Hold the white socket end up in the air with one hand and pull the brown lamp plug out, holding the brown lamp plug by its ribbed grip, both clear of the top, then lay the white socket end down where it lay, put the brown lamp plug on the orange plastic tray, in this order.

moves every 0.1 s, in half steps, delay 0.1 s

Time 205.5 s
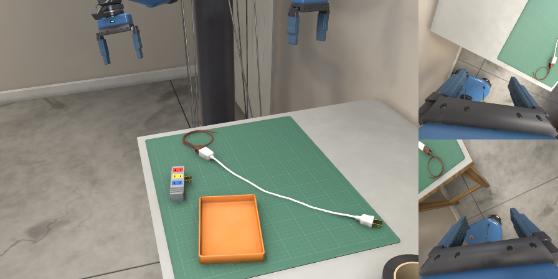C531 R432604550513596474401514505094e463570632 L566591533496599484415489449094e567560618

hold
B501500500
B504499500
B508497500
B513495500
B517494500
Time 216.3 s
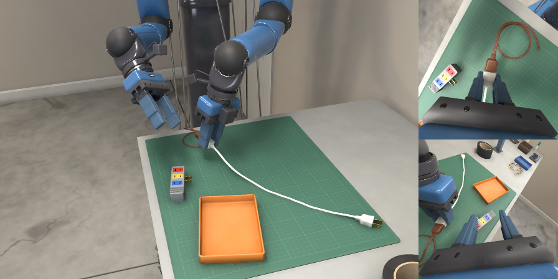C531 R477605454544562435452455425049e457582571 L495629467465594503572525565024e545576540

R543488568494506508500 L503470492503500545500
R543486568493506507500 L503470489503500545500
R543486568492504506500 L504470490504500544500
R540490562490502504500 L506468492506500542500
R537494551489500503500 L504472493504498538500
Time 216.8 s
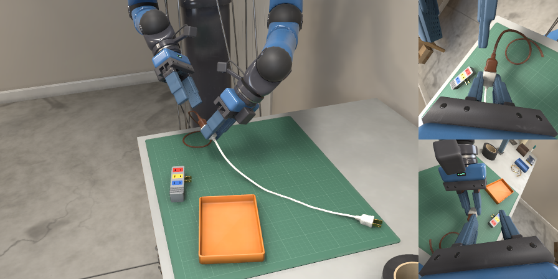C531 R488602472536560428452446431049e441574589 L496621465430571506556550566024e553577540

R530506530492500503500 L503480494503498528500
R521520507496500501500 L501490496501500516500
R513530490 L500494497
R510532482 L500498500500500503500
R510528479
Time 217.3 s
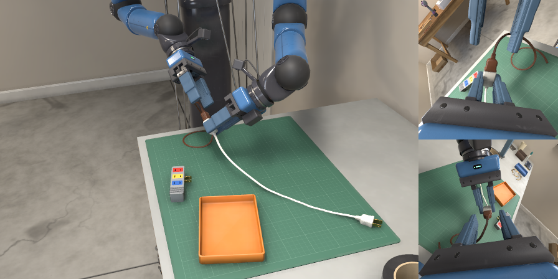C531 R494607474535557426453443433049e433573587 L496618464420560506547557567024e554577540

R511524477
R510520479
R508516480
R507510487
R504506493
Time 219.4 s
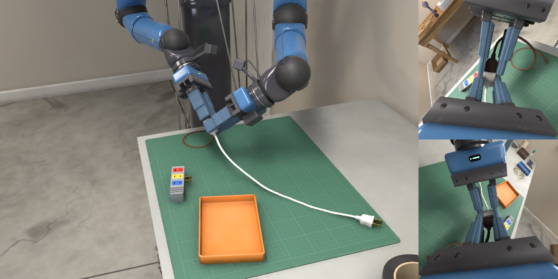C531 R497613468535557426453443433023e437577581 L496618464420559506547557567024e554577540

R493490513
R492486520
R489482523
R489482523
R492488517
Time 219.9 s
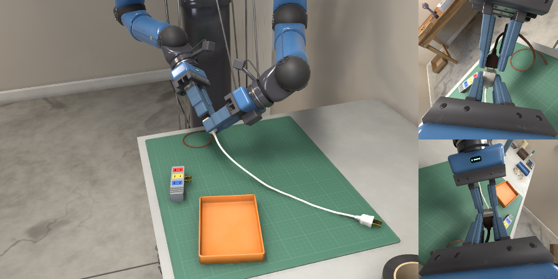C531 R495610471535557426453443433023e434574585 L496618464420559506547557567024e554577540

R496494510
hold
hold
R500498500
hold
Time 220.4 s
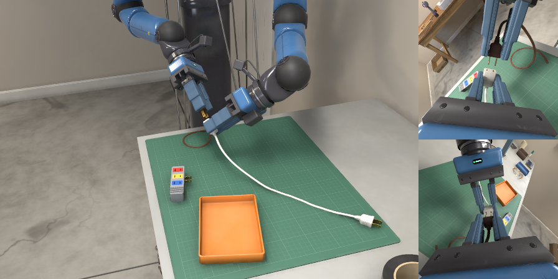C531 R494609473535557426453443433023e434574586 L497618464420559506547557567024e554577540

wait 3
R500500500
R499498501 L500502500500500497500
R494494506 L499504501499500493500
R484492501500502497500 L496510504499502484500
R470494487503504494500 L496520507500502475500
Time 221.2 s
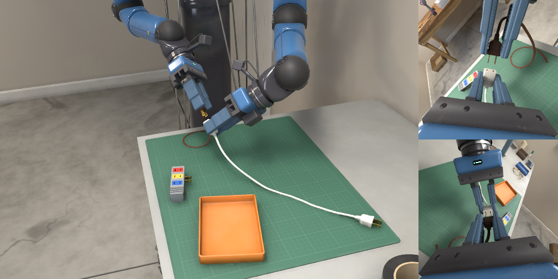C531 R493608474535557426452443433023e434573588 L496619464422563505550556567024e554577540

R455496466504506493500 L496524507499500465500
R446500444504508490500 L497528508497500460500
R445504431506510486500 L497530508496500459500
R449504424507512484500 L496528507497502458500
R453506422508512483500 L497528508497502458500
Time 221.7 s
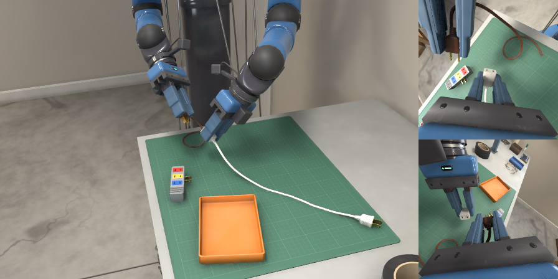C531 R480608460536557426442452435023e454579581 L495626466449586504566536565024e548577540

R459508422510514482500 L497528508497500458500
R467508419511516480500 L497526508497500458500
R476508417511518477500 L497524508497502458500
R486508415513518476500 L497524508497502463500
R494510415514520475500 L499524507497500472500
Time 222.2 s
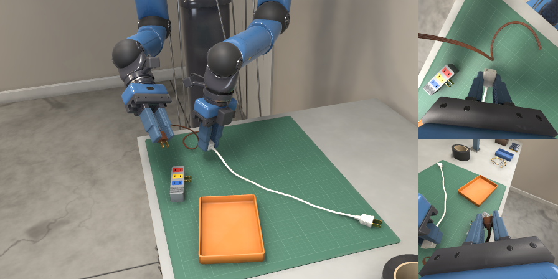C531 R471611437537557426425472440023e456584557 L494634469487599503576508564024e539574537

R505510418513520473500 L499524504499500482500
R518510422513520473500 L500524503500500492500
R521508439511518477500 L501520501500500497500
R518504462507512484500 L500512500
R510502482503506492500 L500504500
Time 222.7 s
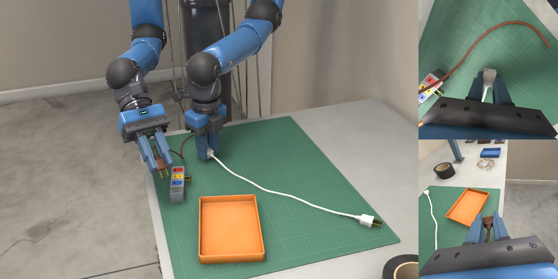C531 R474614417537557427412498453023e455584539 L494640469499600502577499564024e536572536

hold
hold
hold
L500500500
L500500500500500500521
hold
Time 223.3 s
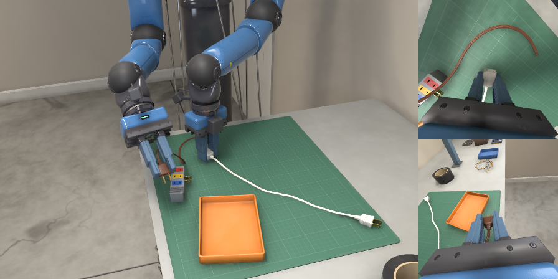C531 R475614416538557427411500454023e455584538 L494640469499600502577500564024e536572536

hold
hold
hold
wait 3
L500496500
R503498500 L501488501
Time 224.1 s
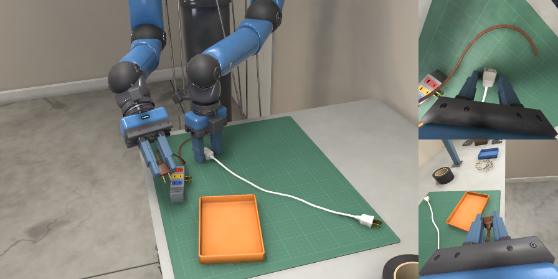C531 R475614416538557427411500454023e455584538 L494640469499600502577500564045e536572536

R508502497 L501476501500500503500
R518506490 L503466503500500506500
R537512480 L509460508501500513500
R555516470 L513458516503500523500
R568520466503500500500 L518456521503500531500
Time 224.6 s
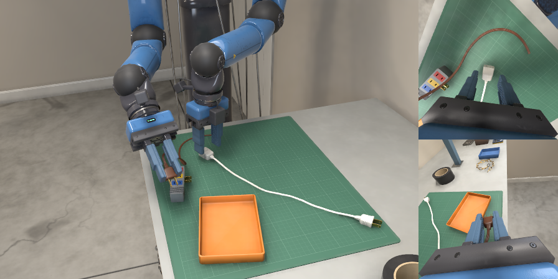C531 R481616412538557427411500454023e456584534 L495632471491600502577505564045e540575540

R571522463 L524458524503500537500
R569522465 L526458525504498541500
R568522466 L524456527503498542500
R565524469 L524456527503500542500
R557528472 L524456527503500542500
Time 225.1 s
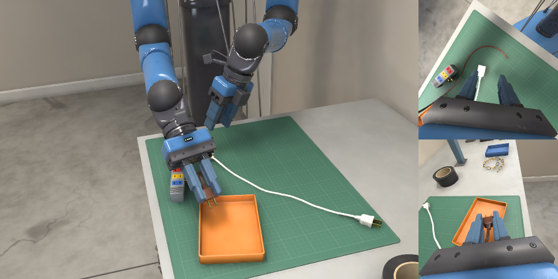C531 R501622402538558427411500454023e462581521 L502620477456590504569531565045e552581551

R538538482 L524456527504498544500
R518546493 L526456525504500541500
R504544499 L523458523504500538500
R500534500 L520462520503500534500
R499522501 L513474516503500523500
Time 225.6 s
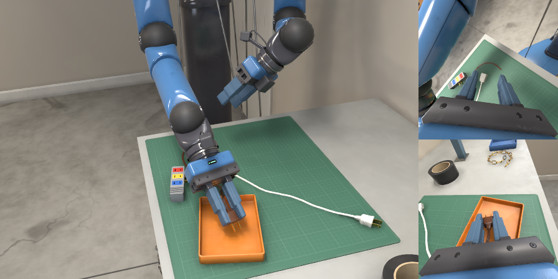C531 R508633399538558427411500454023e465578515 L509608484426567505552553566045e559583560

R499512501 L506486508501500513500
L503496503
hold
L500500500
hold
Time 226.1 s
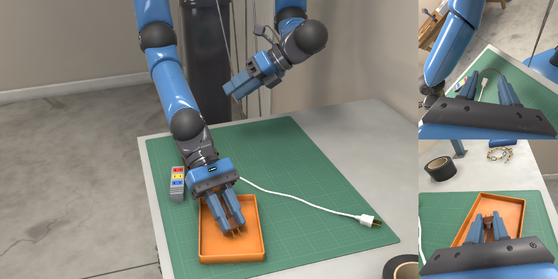C531 R508636399538558427411501454023e465578515 L510605486420560506548557567045e559584561

R500500500500500500522
hold
hold
hold
hold
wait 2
